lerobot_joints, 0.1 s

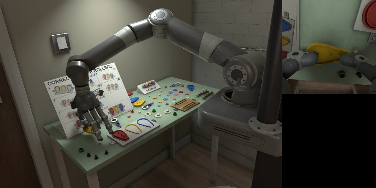R joints 5 64 61 84 -79 81 -138, 591 323 51, -5 0 -100, -100 2 5, 38, tips 0 -32 158, 30 106 171, 0 29 160, -30 106 171. Torso joints 674. Base. Camera -177 801 569, 63 -67 -39, -75 -66 -7
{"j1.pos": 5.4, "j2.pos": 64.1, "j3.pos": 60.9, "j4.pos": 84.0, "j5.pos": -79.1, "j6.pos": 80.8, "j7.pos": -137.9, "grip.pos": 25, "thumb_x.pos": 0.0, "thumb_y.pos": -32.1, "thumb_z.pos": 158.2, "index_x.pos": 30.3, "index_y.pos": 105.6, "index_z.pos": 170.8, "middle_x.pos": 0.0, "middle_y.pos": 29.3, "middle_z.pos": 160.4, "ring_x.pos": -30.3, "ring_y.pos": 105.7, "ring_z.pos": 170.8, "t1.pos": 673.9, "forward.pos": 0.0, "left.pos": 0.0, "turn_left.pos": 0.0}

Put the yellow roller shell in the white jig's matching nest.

{"j1.pos": 13.1, "j2.pos": 62.2, "j3.pos": 63.1, "j4.pos": 91.9, "j5.pos": -79.8, "j6.pos": 78.8, "j7.pos": -136.6, "grip.pos": 15, "thumb_x.pos": 0.0, "thumb_y.pos": -29.5, "thumb_z.pos": 157.1, "index_x.pos": 30.3, "index_y.pos": 100.4, "index_z.pos": 173.7, "middle_x.pos": 0.0, "middle_y.pos": 23.9, "middle_z.pos": 158.5, "ring_x.pos": -30.3, "ring_y.pos": 100.5, "ring_z.pos": 173.7, "t1.pos": 673.8, "forward.pos": 0.1, "left.pos": 0.0, "turn_left.pos": 0.0}
